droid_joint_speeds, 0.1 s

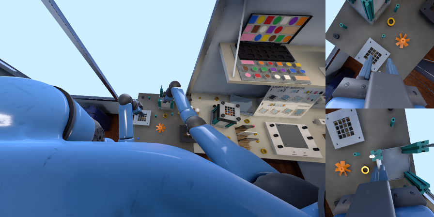R joints -31 36 47 16 -76 -69, 548 131 133, -4 29 -96, 99 12 0, 6. L joints 21 -11 119 17 -103 -67, 384 265 182, 18 -23 -96, -78 -63 0, 41. Torso joints 830. Base. Camera 91 17 935, 43 12 -89, 28 -96 0

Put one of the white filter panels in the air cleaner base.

[0.00, 0.00, 0.00, 0.00, 0.00, 0.00, 0.78, 0.00, 0.00, 0.00, 0.00, 0.00, 0.00, 0.56, 0.000, 0.000, 0.000, 0.00]
